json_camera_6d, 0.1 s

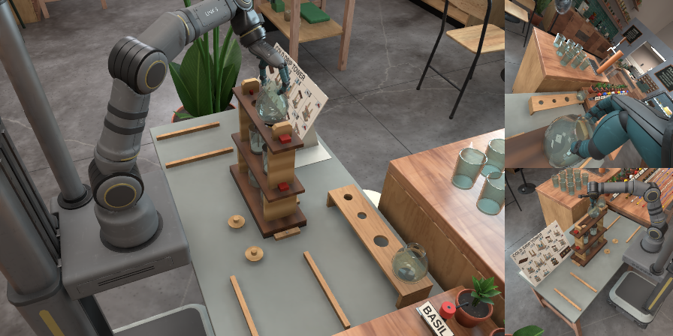R 52 -205 1065, 1 74 67, 77 42 -48, 39, tips 12 12 104, 17 64 105, 3 65 105. Base. Camera 1011, -3 -74 -67
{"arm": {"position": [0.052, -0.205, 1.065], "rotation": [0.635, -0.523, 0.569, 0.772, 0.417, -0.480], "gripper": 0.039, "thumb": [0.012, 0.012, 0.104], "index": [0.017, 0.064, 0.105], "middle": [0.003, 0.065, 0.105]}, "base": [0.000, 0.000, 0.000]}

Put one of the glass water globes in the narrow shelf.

{"arm": {"position": [0.053, -0.198, 1.072], "rotation": [0.636, -0.523, 0.568, 0.772, 0.417, -0.480], "gripper": 0.024, "thumb": [0.015, 0.046, 0.094], "index": [0.016, 0.042, 0.099], "middle": [0.004, 0.052, 0.101]}, "base": [0.000, 0.000, 0.000]}
